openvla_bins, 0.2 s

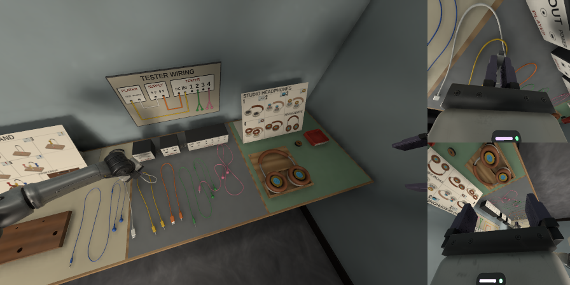R 480 56 347, -16 37 91, -20 90 -40, 94. L -380 151 707, -7 39 92, 63 -70 35, 11. Base. Head 0 54. Camera 736, 0 -58 -81

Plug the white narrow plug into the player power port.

128 128 128 128 128 128 255 137 106 140 120 144 152 0 128 128 128 128 128
